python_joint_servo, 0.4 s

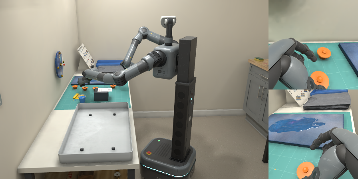R joints 118 18 -115 102 -116 71 14, 518 55 83, 55 39 -73, 50 -86 -8, 44, tips 17 5 123, 27 87 125, 6 44 75, -13 41 67. L joints 38 57 -34 74 -120 38 -109, 726 258 68, 35 -59 -73, -80 -59 9, 37, tips 17 -10 124, 27 -83 125, 6 -44 75, -13 -40 67. Torso joints 604. Base. Camera -628 1866 764, 44 -83 -34, -88 -47 0
right.servo_j([2.062, 0.309, -2.013, 1.775, -2.027, 1.245, 0.245])
right.gripper.move(0.044)
right.move_thumb(0.017, 0.005, 0.123)
right.move_index(0.027, 0.087, 0.125)
right.move_middle(0.006, 0.044, 0.075)
right.move_ring(-0.013, 0.041, 0.067)
left.servo_j([0.655, 0.990, -0.600, 1.290, -2.103, 0.661, -1.906])
left.gripper.move(0.037)
left.move_thumb(0.017, -0.010, 0.124)
left.move_index(0.027, -0.083, 0.125)
left.move_middle(0.006, -0.044, 0.075)
left.move_ring(-0.013, -0.040, 0.067)
torso.move(0.604)
base.move(0.000, 0.000, 0.000)

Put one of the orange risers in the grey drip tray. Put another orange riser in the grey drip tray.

right.servo_j([1.934, 0.217, -2.055, 1.626, -2.108, 1.214, 0.250])
right.gripper.move(0.037)
right.move_thumb(0.017, 0.007, 0.124)
right.move_index(0.028, 0.085, 0.125)
right.move_middle(0.006, 0.044, 0.074)
right.move_ring(-0.013, 0.040, 0.067)
left.servo_j([0.662, 0.905, -0.640, 1.195, -2.151, 0.590, -1.912])
left.gripper.move(0.040)
left.move_thumb(0.017, -0.008, 0.124)
left.move_index(0.027, -0.085, 0.125)
